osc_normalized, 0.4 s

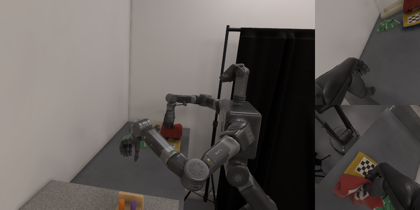R 385 -363 175, 0 -50 -86, 0 86 -50, 2, tips 16 39 124, 22 55 126, 3 55 125, -13 50 122, -27 51 109. L 524 233 213, 0 0 -100, -71 71 0, 47, tips 15 -16 125, 21 -78 126, 4 -77 125, -12 -78 121, -28 -81 109. Base. Camera 258 1221 760, 15 -96 -26, -98 -17 6

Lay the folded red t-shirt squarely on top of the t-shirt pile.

[0.000, 0.160, -0.113, -0.060, 0.001, 0.005, 1.00, 0.000, 0.000, 0.000, 0.000, 0.000, 0.000, 0.000, 0.000, 0.000, 0.000, 0.000, 0.000, 0.000, 0.000, 0.000, 0.000, 0.000, 0.000, 0.000, 0.000, 0.000, 0.02, 0.000, 0.000, 0.000, 0.000, 0.000, 0.000, 0.000, 0.000, 0.000, 0.000, 0.000, 0.000, 0.000, 0.000, 0.000, 0.000, 0.000, 0.000]
